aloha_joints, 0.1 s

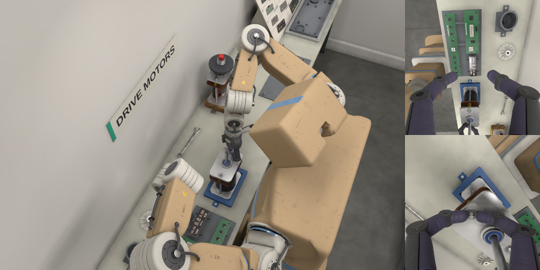R joints 114 14 -109 129 -66 9 67, 275 -138 164, 0 0 -100, -72 70 0, 11, tips 0 -15 130, 0 13 130. L joints 144 31 -112 127 -69 40 5, 296 218 316, 0 0 -100, 100 1 0, 46, tips 0 31 146, 0 -31 146. Torso joints 488. Base. Camera 3 551 1388, 28 -48 -83, -89 -45 -4
[2.518, 0.549, -1.954, 2.209, -1.200, 0.694, 0.081, 0.36, 0.000, 0.031, 0.146, 0.000, -0.031, 0.146, 1.992, 0.248, -1.897, 2.253, -1.157, 0.159, 1.174, 0.09, 0.000, -0.015, 0.130, 0.000, 0.013, 0.130, 0.488, 0.000, 0.000, 0.000]

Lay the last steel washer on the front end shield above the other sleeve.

[2.518, 0.549, -1.954, 2.209, -1.200, 0.694, 0.081, 0.37, 0.000, 0.031, 0.146, 0.000, -0.031, 0.146, 1.993, 0.248, -1.897, 2.254, -1.157, 0.159, 1.175, 0.10, 0.000, -0.017, 0.130, 0.000, 0.015, 0.130, 0.488, 0.000, 0.000, 0.000]
